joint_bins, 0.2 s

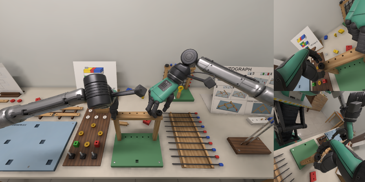R joints 74 44 -67 98 110 -85 -67, 423 -91 996, 1 0 -100, -47 88 0, 35, tips 15 21 124, 23 71 125, 6 72 126, -10 41 66, -22 39 60. L joints 69 43 -69 131 39 -102 83, 421 90 997, 0 1 -100, -99 -16 0, 35, tips 15 -22 124, 23 -72 125, 6 -72 125, -10 -40 66, -21 -39 60. Torso joints 290. Base. Head 0 35. Camera 122 0 1355, 77 0 -64, 0 -100 0

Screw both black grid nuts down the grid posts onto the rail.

128 128 128 129 128 128 128 79 128 132 128 128 125 128 128 124 128 128 128 128 128 128 128 128 128 128 128 129 129 126 78 128 124 128 128 132 128 128 132 128 128 128 128 128 128 128 128 128 128 128 128 128
